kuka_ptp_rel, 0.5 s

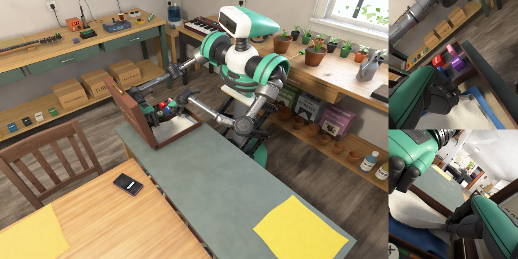R joints 58 36 -38 68 114 -80 -78, 571 -134 850, 0 47 -88, 0 88 47, 0, tips 15 41 126, 23 52 126, 5 51 126, -10 42 56, -22 42 51. L joints 63 11 -63 98 65 -74 -19, 408 -143 831, -1 0 -100, 1 100 0, 0, tips 14 -41 123, 23 -52 126, 6 -51 125, -10 -43 56, -22 -42 51. Torso joints 193. Base. Camera 996 783 1717, -44 -59 -68, -78 63 -4

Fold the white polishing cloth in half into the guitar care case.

R: PTP_REL {A1 0.30, A2 0.95, A3 -0.08, A4 0.68, A5 -0.83, A6 -0.07, A7 0.54}
L: PTP_REL {A1 -0.40, A2 -0.43, A3 0.42, A4 -0.21, A5 0.16, A6 1.15, A7 -0.35}
